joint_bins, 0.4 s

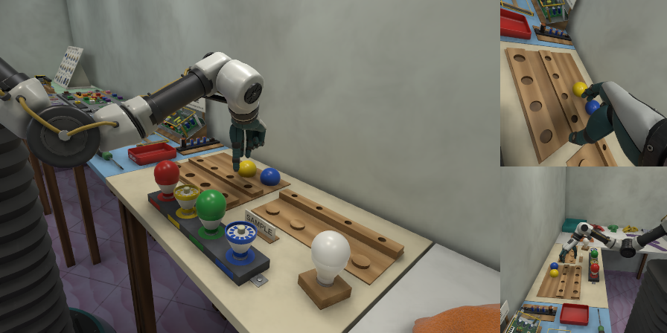R joints 30 24 85 46 -85 -35, 557 -322 95, -1 1 -100, 80 61 -1, 78, tips 15 0 125, 24 93 126, 6 94 125, -10 40 66, -21 39 60. Torso joints 374. Base. Camera 96 -854 372, 63 67 -39, 74 -67 4

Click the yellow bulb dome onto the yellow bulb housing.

151 87 87 59 162 169 209 128 128 128 128 128 128 128 128 128 128 128 128 128 128 128 128 128 128 128
